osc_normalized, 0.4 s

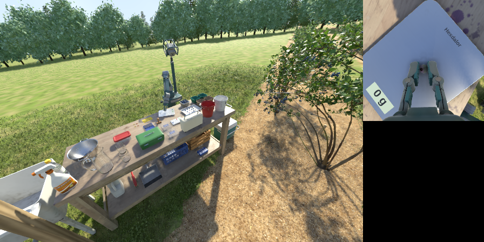R 550 -356 930, 32 -47 -82, -86 -50 -5, 12. Base. Camera 1918 -848 1751, -72 38 -58, 53 85 -9

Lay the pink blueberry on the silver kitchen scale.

[0.002, 0.005, -0.024, 0.000, 0.000, 0.000, 0.69, 0.000, 0.000, 0.000]
